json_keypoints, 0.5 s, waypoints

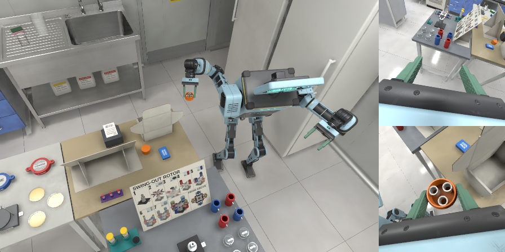R -3 -496 254, 66 -12 -74, -17 -98 0, 59. L 534 91 373, 37 -79 -49, -91 -42 0, 81. Base. Camera 1218 -737 1483, -61 13 -78, 15 99 5
{"right": {"points": [-82.1, -482.5, 342.9, 3.9, -457.8, 253.8, -9.6, -535.2, 253.9]}, "left": {"points": [490.1, 186.3, 432.0, 488.2, 70.2, 373.1, 579.9, 112.5, 373.4]}, "base": [0.0, 0.0, 0.000]}

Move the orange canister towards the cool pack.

{"right": {"points": [-83.9, -483.8, 342.5, 1.2, -465.1, 253.7, -10.2, -530.2, 253.6]}, "left": {"points": [488.0, 185.1, 433.0, 486.2, 69.1, 374.0, 577.9, 111.3, 374.5]}, "base": [73.8, 49.6, 0.011]}
